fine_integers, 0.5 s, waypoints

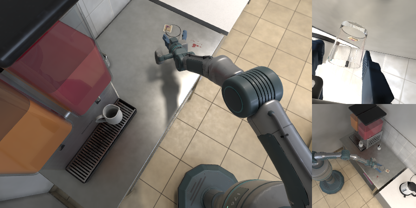R 778 -529 66, 71 -57 -41, 62 78 0, 90. Camera 466 51 842, 19 -29 -94, -85 -53 -1
77798,-52908,6625,6682,19070,-4265,8989

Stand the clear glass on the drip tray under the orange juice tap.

79170,-53970,6659,6663,19074,-4272,8989
